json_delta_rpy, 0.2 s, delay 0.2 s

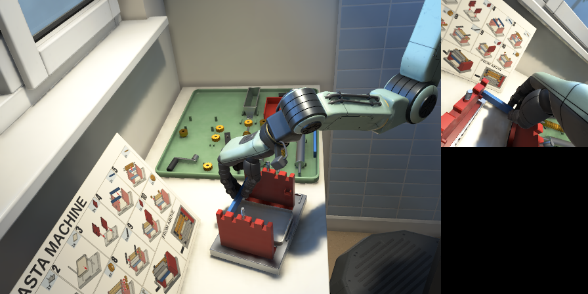R 200 552 100, 4 6 -100, 86 50 6, 2, tips 18 45 148, 30 66 150, 5 66 149, -14 51 67. Base. Camera -371 912 720, 70 -40 -59, -56 -82 -11

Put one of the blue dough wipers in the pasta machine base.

{"arm": {"grip": 0.04, "index": {"index_x": 0.2, "index_y": 1.2, "index_z": -0.5}, "middle": {"middle_x": 0.8, "middle_y": 1.4, "middle_z": 0.1}}}
